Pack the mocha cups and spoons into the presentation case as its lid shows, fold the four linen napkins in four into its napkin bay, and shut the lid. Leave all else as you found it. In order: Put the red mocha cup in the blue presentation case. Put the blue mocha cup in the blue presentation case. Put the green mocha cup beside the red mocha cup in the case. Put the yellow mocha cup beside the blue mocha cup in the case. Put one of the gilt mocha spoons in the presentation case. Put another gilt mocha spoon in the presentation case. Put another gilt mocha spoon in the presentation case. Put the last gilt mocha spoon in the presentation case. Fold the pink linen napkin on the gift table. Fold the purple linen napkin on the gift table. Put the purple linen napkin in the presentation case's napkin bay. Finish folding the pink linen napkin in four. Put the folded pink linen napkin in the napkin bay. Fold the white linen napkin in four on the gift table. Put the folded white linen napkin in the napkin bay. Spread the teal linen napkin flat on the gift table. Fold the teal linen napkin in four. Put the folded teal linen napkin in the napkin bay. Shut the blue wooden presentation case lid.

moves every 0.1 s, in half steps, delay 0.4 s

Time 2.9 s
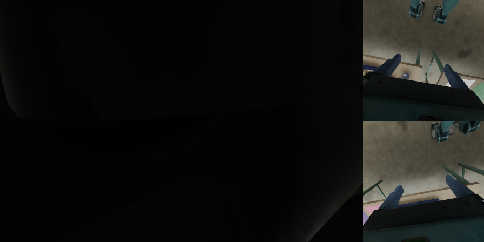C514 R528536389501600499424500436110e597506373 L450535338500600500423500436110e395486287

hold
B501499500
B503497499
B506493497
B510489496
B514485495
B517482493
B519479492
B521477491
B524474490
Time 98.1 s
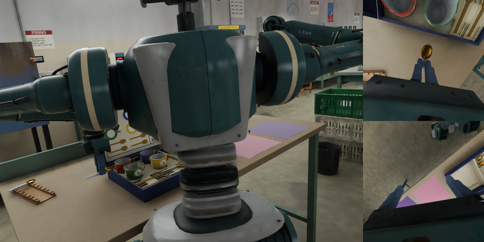C514 R582536491500600499402500480110e635506444 L428588460500600501564500423009e372516411

L580504502
L580506502e551518582
L578506503e555516578
L570508502e553516566
L562512501
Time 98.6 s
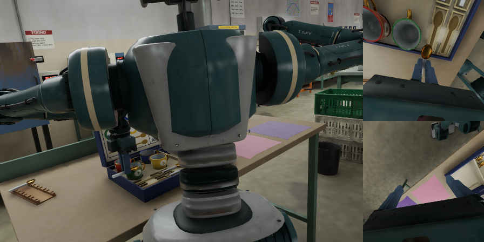C514 R582536491500600499402500480110e635506444 L449590460501600500564499423009e378520431

L542520501
L524526501502500501500
L510522500
L503514500
L500508500
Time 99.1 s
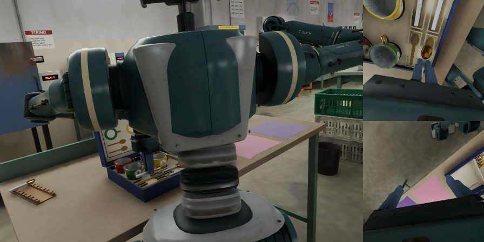C514 R582536491500600499402500480110e635506444 L467592460501600500563499423009e392525450

hold
hold
hold
L499502502
L499506502
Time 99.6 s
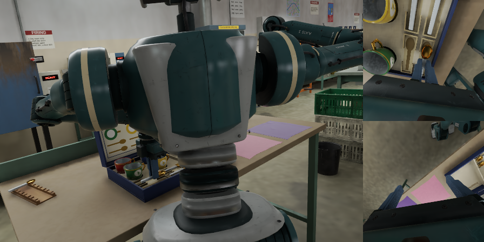C514 R582536491500600499402500480110e635506444 L470596461500600500564500423009e395529452

L499512502
L500518500
L500520500
L500518500
L499514502
L499508502
L500504500
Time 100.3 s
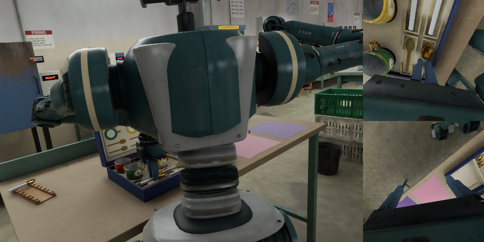C514 R582536491500600499402500480110e635506444 L469599461500600500564500423009e395530452

hold
hold
L500502500500500500510
L500502500500500500508
hold
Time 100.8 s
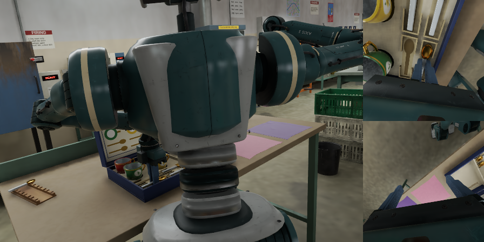C514 R582536491500600499402500480110e635506444 L469602461500600501564500423009e396531452

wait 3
L501494498
L501486498
L500472500
L499464502
L499458502
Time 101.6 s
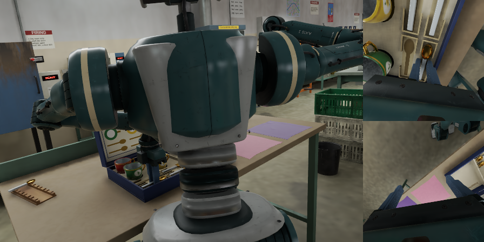C514 R582536491500600499402500480110e635506444 L469602461500600501564500423017e396532452

L496458499
L480462500
L462472501498502499511
L438482504
L418490504
